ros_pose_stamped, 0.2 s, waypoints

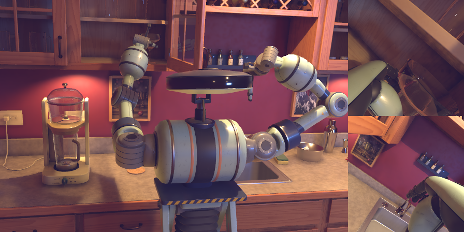R 303 -259 1443, 30 0 -96, 96 0 30, 96, tips 15 -12 123, 21 106 124, 4 106 125, -13 107 122. L 801 77 1584, 67 -70 -25, -72 -69 -1, 67, tips 15 -5 125, 21 -87 125, 4 -87 125, -13 -87 121. Camera -1094 326 1709, 95 -20 -25, -19 -98 4
right_pose: {position: {x: 0.3029, y: -0.2589, z: 1.4429}, orientation: {x: 0.701, y: 0.698, z: 0.105, w: 0.107}}
right_gripper: {position: 0.0960}
right_thumb: {thumb_x: 0.0149, thumb_y: -0.0120, thumb_z: 0.1231}
right_index: {index_x: 0.0211, index_y: 0.1056, index_z: 0.1242}
right_middle: {middle_x: 0.0039, middle_y: 0.1063, middle_z: 0.1253}
right_ring: {ring_x: -0.0125, ring_y: 0.1067, ring_z: 0.1216}
left_pose: {position: {x: 0.8014, y: 0.0773, z: 1.5837}, orientation: {x: 0.724, y: -0.315, z: 0.566, w: 0.237}}
left_gripper: {position: 0.0670}
left_thumb: {thumb_x: 0.0148, thumb_y: -0.0051, thumb_z: 0.1245}
left_index: {index_x: 0.0208, index_y: -0.0872, index_z: 0.1254}
left_middle: {middle_x: 0.0040, middle_y: -0.0870, middle_z: 0.1251}
left_ring: {ring_x: -0.0127, ring_y: -0.0873, ring_z: 0.1215}

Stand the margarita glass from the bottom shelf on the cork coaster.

right_pose: {position: {x: 0.3029, y: -0.2585, z: 1.4427}, orientation: {x: 0.700, y: 0.698, z: 0.105, w: 0.107}}
left_pose: {position: {x: 0.8013, y: 0.0776, z: 1.5839}, orientation: {x: 0.724, y: -0.315, z: 0.566, w: 0.238}}
left_gripper: {position: 0.0479}
left_thumb: {thumb_x: 0.0148, thumb_y: -0.0161, thumb_z: 0.1245}
left_index: {index_x: 0.0208, index_y: -0.0762, index_z: 0.1254}
left_middle: {middle_x: 0.0040, middle_y: -0.0760, middle_z: 0.1251}
left_ring: {ring_x: -0.0126, ring_y: -0.0773, ring_z: 0.1215}
